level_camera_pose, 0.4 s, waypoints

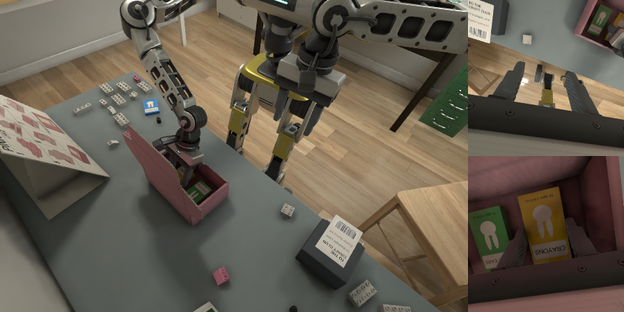R -141 676 443, -26 93 -27, -72 0 70, 56. L 141 371 387, -8 99 -12, -81 0 58, 60. Base. Camera 699, 4 79 62, 100 -5 0
R465669361474593473428500570056 L535593347492599488419500558060 B500500500

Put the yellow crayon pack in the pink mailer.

R465669361474593473429500570071 L535593347492599489419500558060
